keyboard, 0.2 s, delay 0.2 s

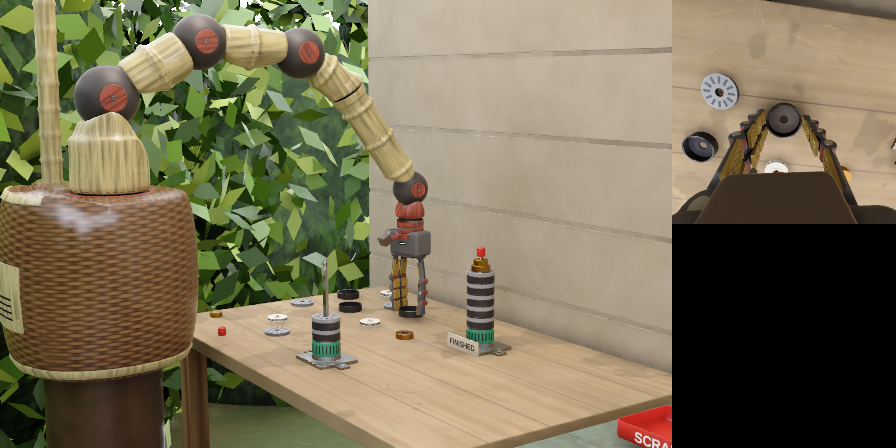R 171 546 2278, 0 100 0, 66 0 -75, 57. Base. Camera 581, 0 15 99, 100 1 0

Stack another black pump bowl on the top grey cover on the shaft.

> a17 r30 s30 x4
